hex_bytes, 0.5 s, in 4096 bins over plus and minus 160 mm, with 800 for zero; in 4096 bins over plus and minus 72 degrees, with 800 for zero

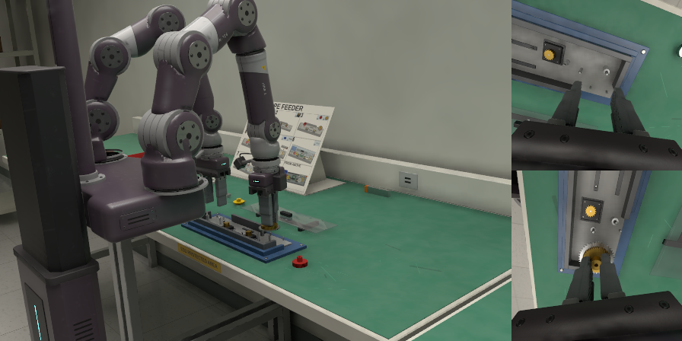R 5 451 1316, 0 100 0, 53 0 85, 15. L -142 453 1512, 0 100 -1, -71 1 71, 44. Base. Camera 527, -2 24 97, 100 6 0

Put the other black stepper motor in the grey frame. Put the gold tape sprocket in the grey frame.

8177F681F800800800FFF68FD8680B7FE80783A87D800800800
